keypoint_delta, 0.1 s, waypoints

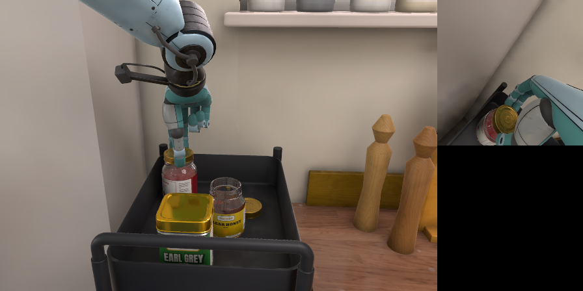R -78 274 636, 1 100 0, -11 0 99, 52, tips 17 21 148, 29 91 149, 7 90 149, -11 48 70, -25 48 63. Camera 1069, 0 38 92, 100 0 0

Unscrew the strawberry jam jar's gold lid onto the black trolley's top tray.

R501515501498499512500499484t504537490i498480496m500482495r499501497l500501498
